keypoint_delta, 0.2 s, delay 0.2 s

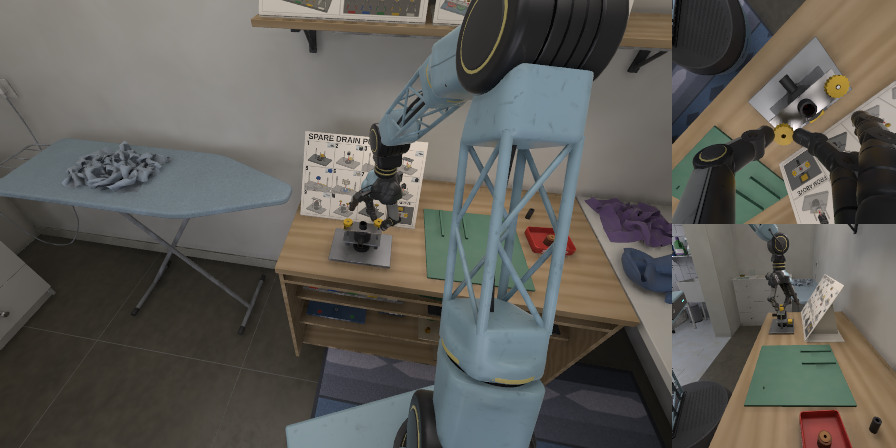R 131 691 701, 0 100 0, -57 0 82, 23, tips 0 -25 175, 30 97 176, 0 22 177, -30 104 173. Camera 1638, 0 71 70, 100 0 0

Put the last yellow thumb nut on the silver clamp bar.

R500504500492499512508499488t500513495i500501500m500480492r500504497
